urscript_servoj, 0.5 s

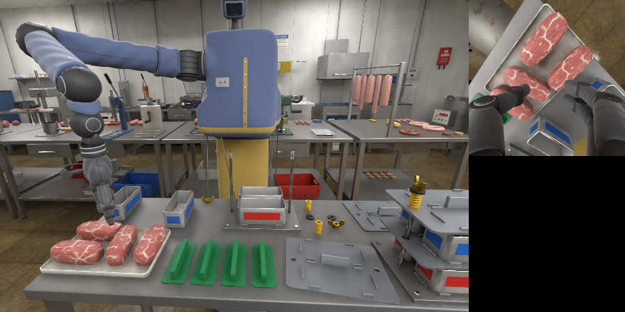R joints 103 47 -118 109 -71 3 -72, 710 -305 120, -2 0 -100, -74 -67 2, 62, tips 0 -43 177, 15 42 178, -15 41 178. Torso joints 794. Base. Camera 1257 167 485, -94 -15 -31, -15 99 -2
servoj([1.8031, 0.8179, -2.0600, 1.9055, -1.2327, 0.0554, -1.2523])
rq_move(152)
set_thumb([0.000, -0.043, 0.177])
set_index([0.015, 0.042, 0.178])
set_middle([-0.015, 0.041, 0.178])
set_torso([0.794])
set_base([0.000, 0.000, 0.0000])

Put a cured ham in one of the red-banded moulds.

servoj([1.7902, 0.8906, -2.0590, 1.9282, -1.2372, 0.0286, -0.9218])
set_index([0.015, 0.041, 0.178])
set_middle([-0.015, 0.042, 0.178])
set_base([0.000, 0.000, -0.0002])
